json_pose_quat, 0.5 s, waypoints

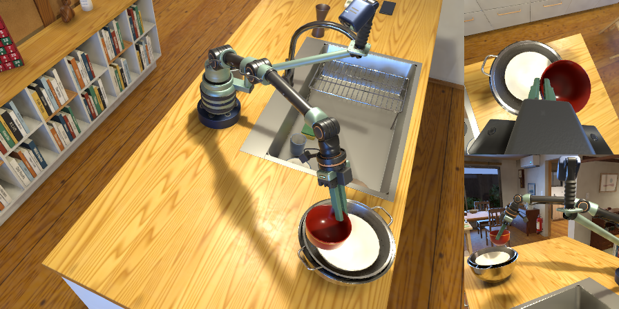R 425 558 1152, 31 41 -85, 89 -44 12, 8. Camera 999 521 1968, -59 -28 -76, -42 91 -1
{"arm": {"position": [0.425, 0.558, 1.152], "rotation": [0.092, -0.809, -0.522, -0.254], "gripper": 0.008}}

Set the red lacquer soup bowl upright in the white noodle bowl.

{"arm": {"position": [0.375, 0.611, 1.083], "rotation": [0.107, -0.783, -0.559, -0.252], "gripper": 0.000}}
